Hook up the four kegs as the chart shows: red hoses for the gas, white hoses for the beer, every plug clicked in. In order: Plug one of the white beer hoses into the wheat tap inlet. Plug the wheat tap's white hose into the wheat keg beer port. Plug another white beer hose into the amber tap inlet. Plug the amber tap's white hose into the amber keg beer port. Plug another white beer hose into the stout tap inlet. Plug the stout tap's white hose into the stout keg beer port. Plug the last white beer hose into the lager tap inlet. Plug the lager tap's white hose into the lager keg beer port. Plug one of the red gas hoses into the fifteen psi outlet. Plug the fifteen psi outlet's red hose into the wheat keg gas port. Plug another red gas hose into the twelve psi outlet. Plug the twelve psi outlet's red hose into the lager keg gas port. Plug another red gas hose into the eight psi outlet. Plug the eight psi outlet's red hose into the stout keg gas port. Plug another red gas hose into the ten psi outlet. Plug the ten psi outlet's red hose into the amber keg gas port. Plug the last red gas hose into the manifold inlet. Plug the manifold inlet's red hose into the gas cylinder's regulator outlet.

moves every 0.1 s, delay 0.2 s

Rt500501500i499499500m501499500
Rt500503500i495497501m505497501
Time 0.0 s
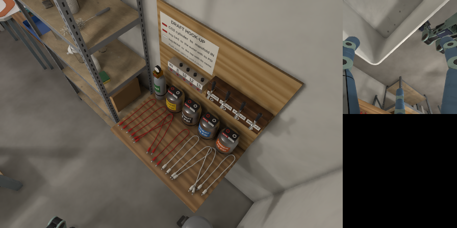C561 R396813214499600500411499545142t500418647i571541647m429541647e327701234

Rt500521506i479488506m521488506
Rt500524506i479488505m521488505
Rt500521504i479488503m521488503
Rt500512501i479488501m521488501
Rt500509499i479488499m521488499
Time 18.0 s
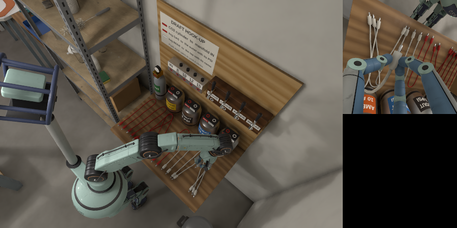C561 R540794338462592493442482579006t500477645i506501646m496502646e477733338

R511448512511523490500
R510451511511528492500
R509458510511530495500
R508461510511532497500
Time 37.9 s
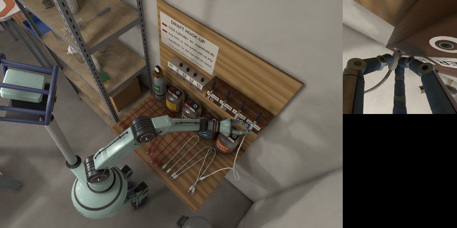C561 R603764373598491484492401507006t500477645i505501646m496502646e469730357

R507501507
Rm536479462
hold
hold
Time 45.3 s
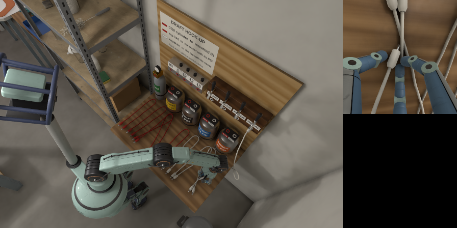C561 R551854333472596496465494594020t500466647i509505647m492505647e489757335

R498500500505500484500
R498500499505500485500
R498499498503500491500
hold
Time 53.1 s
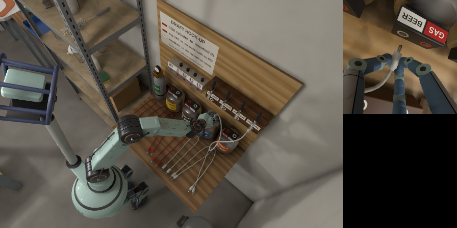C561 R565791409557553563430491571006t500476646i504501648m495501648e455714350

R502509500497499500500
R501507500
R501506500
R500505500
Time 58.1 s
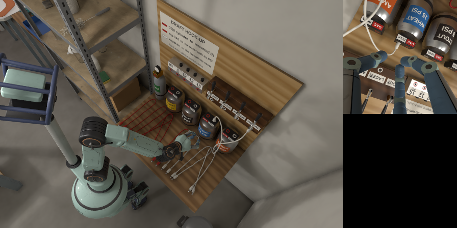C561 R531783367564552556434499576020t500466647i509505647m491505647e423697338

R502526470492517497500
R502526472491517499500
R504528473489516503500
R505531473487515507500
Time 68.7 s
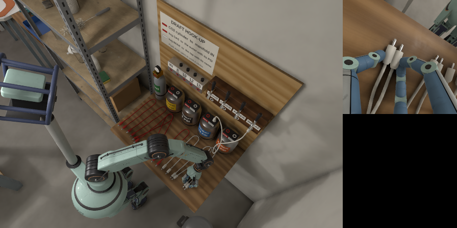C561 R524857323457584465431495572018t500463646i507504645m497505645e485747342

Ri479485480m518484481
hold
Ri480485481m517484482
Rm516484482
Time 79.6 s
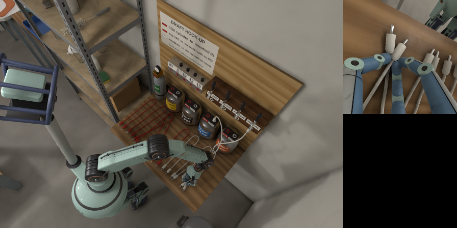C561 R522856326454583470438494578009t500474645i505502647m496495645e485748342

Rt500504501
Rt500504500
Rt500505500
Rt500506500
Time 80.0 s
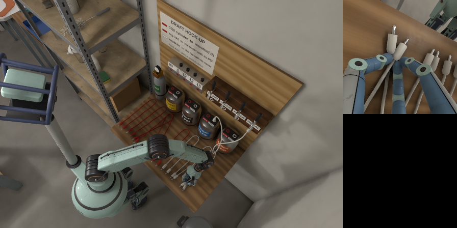C561 R523856325454584470438494578008t500477647i505505650m495498647e485748342

hold
Rt500507497i487491492m512497494
hold
Rt500488500i507502501m495506501
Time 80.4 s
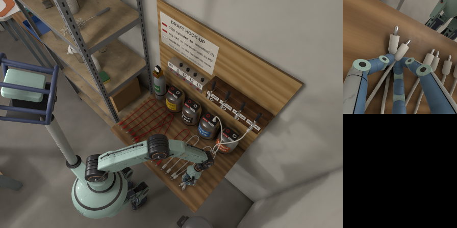C561 R523856325454584470438494578006t500480647i505506650m496499648e485748342

Rt500489499i507502500
Rt500488500i507502501m496507501
Rt500489501i502500499m495506500
Rt500494501i499499498m495505500
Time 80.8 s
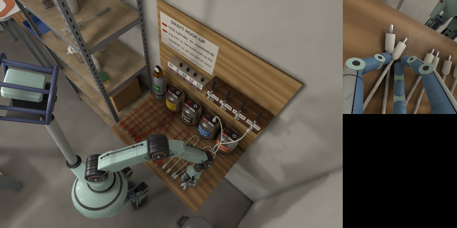C561 R522856326454583470438494578015t500472646i510506650m494502648e485748342

Rm494505500
Rt500498501i498499497m494503499
Ri499499498m495501500
Rm497498501
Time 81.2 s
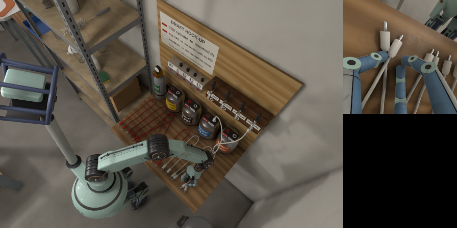C561 R522856326454583470438494578021t500467646i510505648m491507646e485748342

Rm501494501
Rm504492500
Rm504492500
Rm505496500
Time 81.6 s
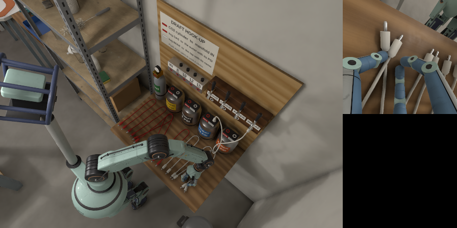C561 R522856326454584470438494578020t500467646i509505646m490505646e485747342

R500500499m501502500
R501494498500501500500m499505500
R502489497500503500500t500498500
R503486497500503500500
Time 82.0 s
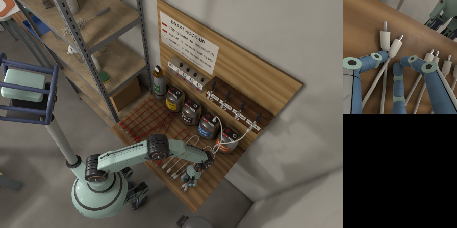C561 R522856325454583470438494578017t500467646i509505646m494501646e485747342

R503487498500503500500
R501492499m499501500
hold
hold
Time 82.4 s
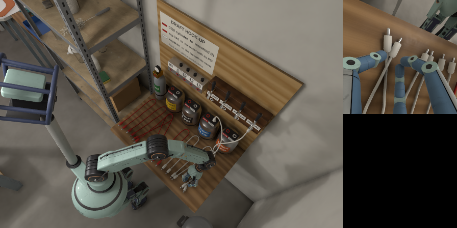C561 R524850324453584472442494581020t500466646i509505646m492504646e484745340

hold
R497501496
R494501492500501500500
R492501490
R492500491500501500500
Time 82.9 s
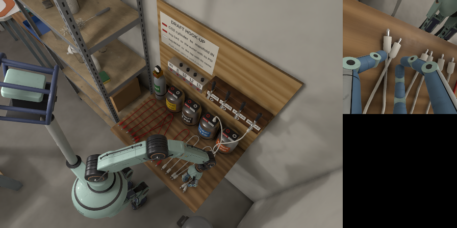C561 R523850324453583472442494581020t500466646i509505646m491505646e484745340

R495500494
hold
hold
hold
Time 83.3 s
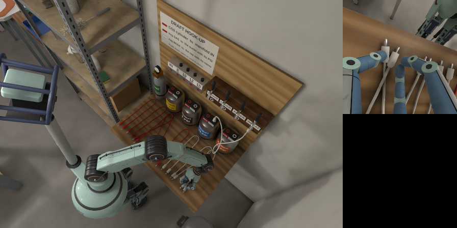C561 R520851320452584473443494582020t500466646i509505646m491505646e483742338

R499505503
R498510505
R498512503
R499511501
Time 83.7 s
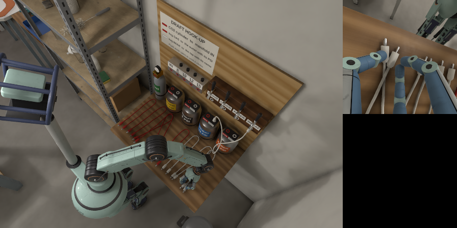C561 R520852321452584473443494582020t500466646i509505646m491505646e483743338

R500509500t500501500
R499509501501501500500t500503501
R498508501t500506501
Rt500507501
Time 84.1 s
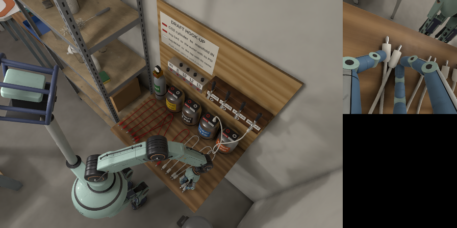C561 R520855321453584472443495582021t500465646i509505646m491505646e484745339

Rt500508501
Rt500508501
Rm500499501
hold
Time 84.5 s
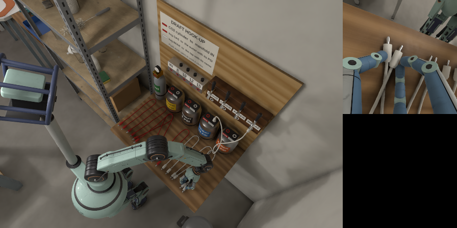C561 R520855321453584472443496582020t500467647i509505646m491506646e484745339

Rm501497501
Rm501497500
Rm502496498
Rm501496497
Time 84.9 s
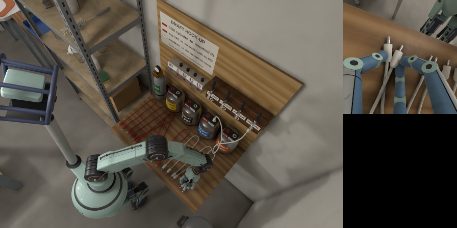C561 R520855321454584471443497582019t500467648i509505646m491505648e484745339

Rm499497498
R495509503t500506500m498498498
R493509504m497499499
R492510504m497500500
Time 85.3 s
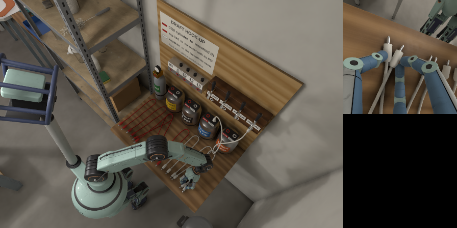C561 R520855321454584471443497582019t500467648i509505646m492504646e484745339

R493510504m498501501
Rm500502502
Rm502501501
Rt500505499
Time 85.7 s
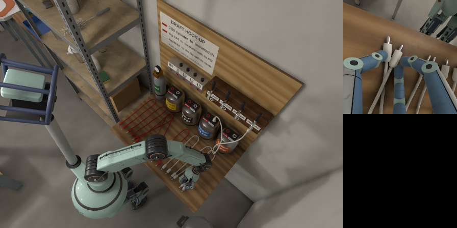C561 R519854322454584471443497582021t500467648i509505646m489504646e483744340

Rt500505500
R494510502
R493509503t500506500
R492509503
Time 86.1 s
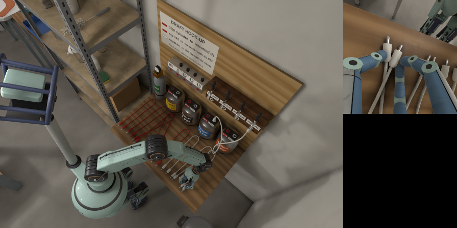C561 R519855322454584471443497582020t500466648i509505646m491505647e483744340

R492510503t500505500
R492510503
hold
hold
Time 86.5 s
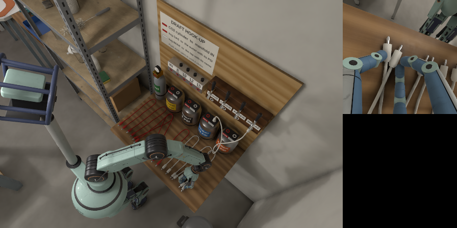C561 R518855322454584471443497582020t500466648i509505646m491505647e483743340

hold
R494508501t500504499i496498500m504498500
R494507501
R495507501t500503499i496498500m504497500
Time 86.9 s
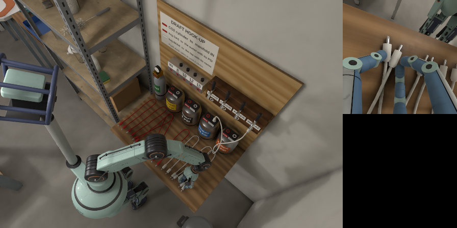C561 R518855323454584471443497582020t500465648i509505646m491505647e483743340

Rt500505499i498499498m503498498
Rt500508498i494497495m507496495
Rt500509498
Ri494498497
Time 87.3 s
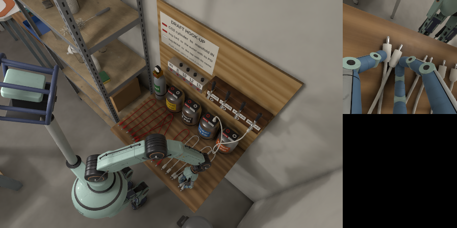C561 R517855323454584472443496582017t500466646i507503646m494503647e483743340

R497506501t500507499
hold
hold
hold
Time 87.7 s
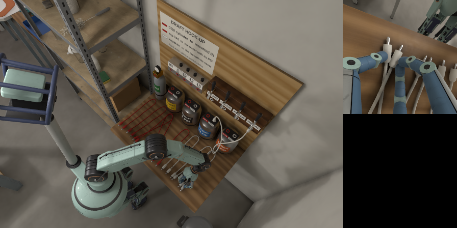C561 R517855323453584472443496582015t500467646i507502646m494503646e483743340

Rm505497496
Ri495498497
hold
Rm505496497
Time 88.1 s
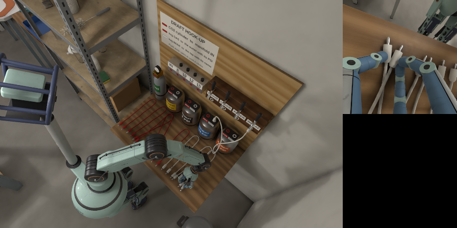C561 R517855323453584472443496582015t500468645i506502646m494504646e483743340

R498505501
hold
hold
Rm504496497
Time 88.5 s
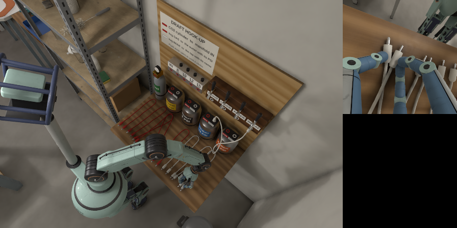C561 R517854323453584472443496582014t500468645i506501645m494504646e483743340

Ri496499498
hold
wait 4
R498505501
hold
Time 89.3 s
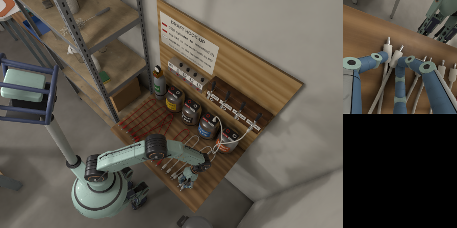C561 R517854323453584472444496582014t500468645i506501645m494504646e483743340

hold
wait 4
Rt500497502i504504502m496501501
Rt500496502
Rt500496502m497501501
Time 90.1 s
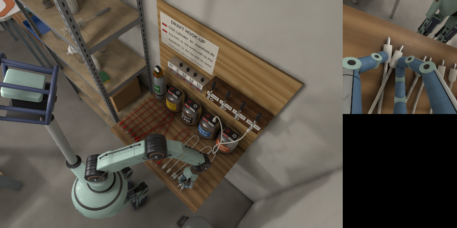C561 R517854323453584472443496582014t500468645i506501645m494504646e483743340

Rt500496502i501502501
Rt500497502i500501500
Rt500499501
Rt500501501i499500500m501500500
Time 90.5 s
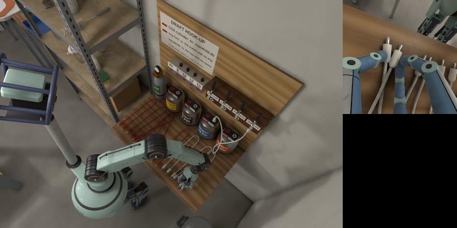C561 R517854323453584472443496582021t500466646i510504647m491505646e483743340

Rt500504500
Rt500506499
Rt500507498
Rt500507498
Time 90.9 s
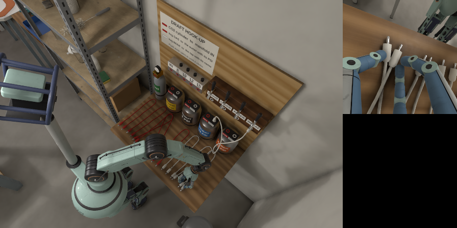C561 R517855323453584472443496582021t500465647i509505647m491505647e483743340

hold
Rt500504500m500498500
R498503501t500502501m499496500
R498498500502500499500t500501502m500495500
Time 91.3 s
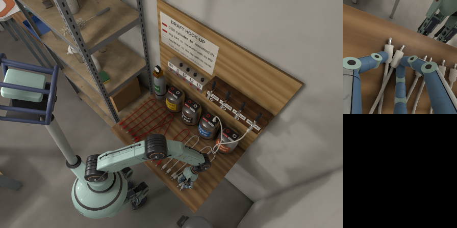C561 R517855323453584472443495582019t500468645i509505647m492506647e483743340

R498492498503500497500t500500502m500495499
R499488497504500497500t500500501m501496499
R500487497504501497500t500498500m501498499
R501492498502501498500t500498499m501502500
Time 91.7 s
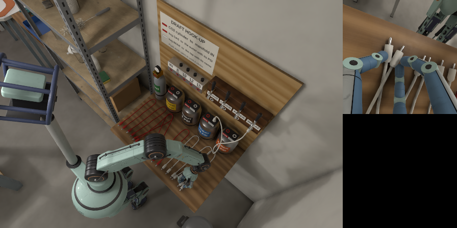C561 R517853323455585474443495582019t500468648i509505647m491504647e481740339

Rm500503500
hold
hold
R489501498504496494500m500501500
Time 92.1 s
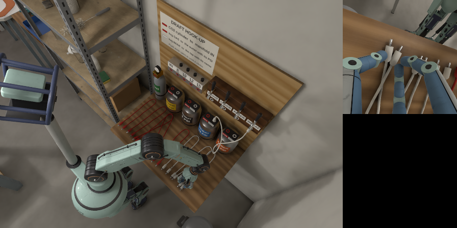C561 R517850322457587477444494582019t500466647i509505647m492504646e479736338

R478502495507493489500
R473502493508492487500
R475503493508492487500
R485507496505495492500
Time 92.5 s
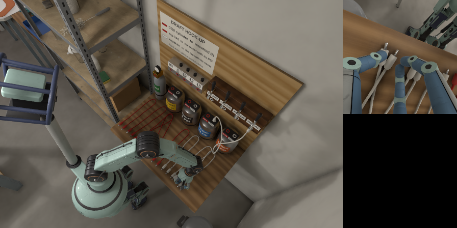C561 R511851321468593481438495578020t500466647i509505647m492505646e474729337

R495510499
R500511500500500500500
R500509500
R500505500
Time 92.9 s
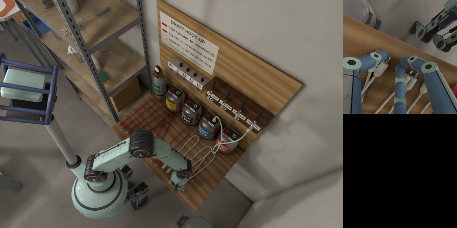C561 R506854319478596485433496574020t500466647i509505647m492505646e468723336

R500503500
hold
hold
hold
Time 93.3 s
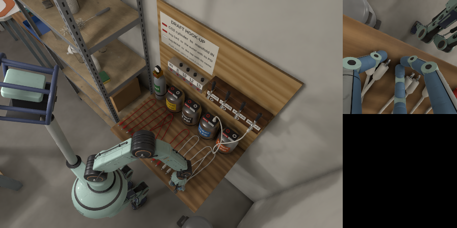C561 R506856319478596485433496574020t500466647i509505647m492505646e470724336

Rt500492501
hold
Rt500492501
Rt500492500
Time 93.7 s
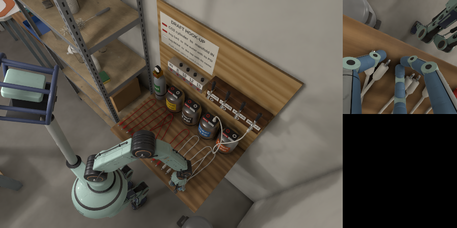C561 R506856319478596485433496574023t500462647i509505647m492505646e470724336

Rt500492500
Rt500492500
Rt500492500
Rt500492500
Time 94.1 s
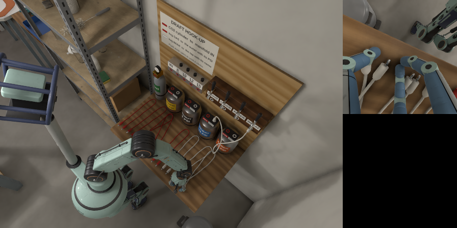C561 R506856319478596485433496574029t500452648i509505647m492505646e470724336

Rt500492499
Rt500492499
Rt500492499
hold
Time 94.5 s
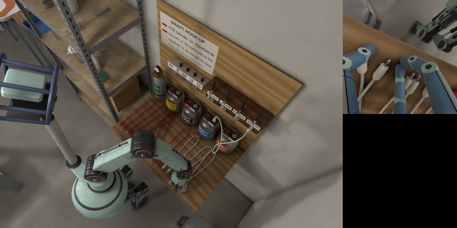C561 R506856319478596485433496574036t500442647i509505647m492505646e470724336

Rt500496500
Rt500497500
Rt500497500
Rt500497500
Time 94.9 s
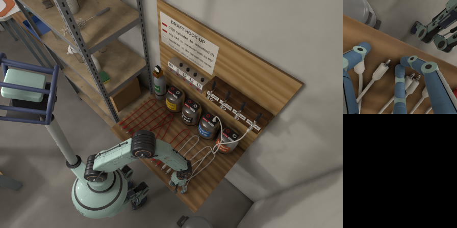C561 R506856319478596485433496574040t500435647i509505647m492505646e470724336

hold
hold
hold
hold
